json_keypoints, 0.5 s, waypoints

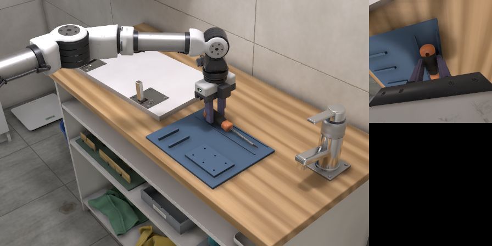R 924 72 33, 0 0 -100, 95 32 0, 32. Camera 481 -944 778, 27 78 -57, 94 -35 -4
{"arm": {"points": [923.5, 71.5, 153.0, 899.1, 63.2, 32.9, 948.2, 79.9, 33.0]}}

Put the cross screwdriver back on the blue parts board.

{"arm": {"points": [923.1, 71.9, 150.0, 890.6, 60.4, 29.9, 956.6, 83.0, 30.1]}}
